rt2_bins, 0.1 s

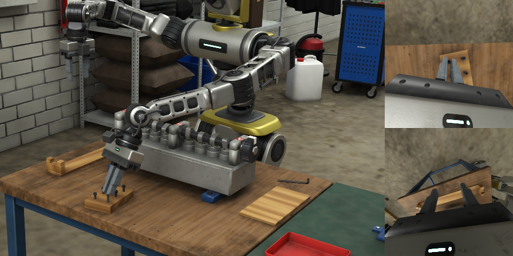R 391 -349 226, 0 0 -100, -100 0 0, 54. L 685 143 57, 44 -6 -90, -12 -99 0, 9. Base. Camera 1694 1295 738, -72 -62 -31, -66 75 4

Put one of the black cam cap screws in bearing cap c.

0 128 128 128 128 128 128 129 125 126 141 128 129 127 254 128 128 128
